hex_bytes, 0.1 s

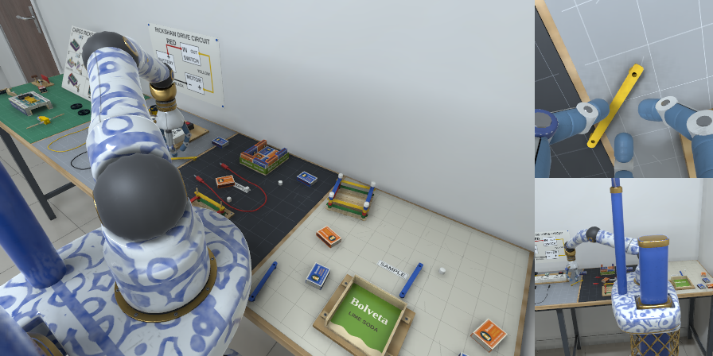R -309 573 905, 0 100 -1, -7 1 100, 30, tips 0 -23 147, 20 12 146, -19 11 146. Base. Camera 614, 0 61 79, 100 0 0

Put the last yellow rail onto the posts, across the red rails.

7FF804807800800800C9E800800800800800800800800800800800800
